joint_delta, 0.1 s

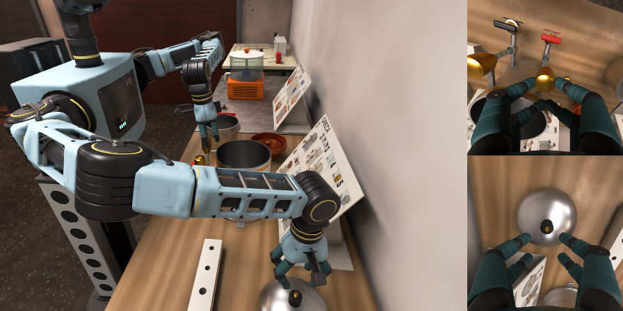R joints 98 39 -117 62 -74 73 10, 590 -315 120, 1 0 -100, -99 -16 -1, 41, tips 19 -29 131, 19 28 131, -19 29 131, -19 -29 131. L joints 103 35 -93 129 -86 89 -164, 345 71 222, 12 2 -99, -22 98 0, 23, tips 19 20 130, 19 -20 131, -19 -5 126, -19 6 126. Torso joints 652. Base. Camera 492 -646 634, -9 83 -55, 100 10 -2

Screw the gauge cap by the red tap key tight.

R500500500500500500500499t500500500i500500500m500500500r500500500 L501500500499502503518485t499488496i500519492m500509495r500491495 B500500500
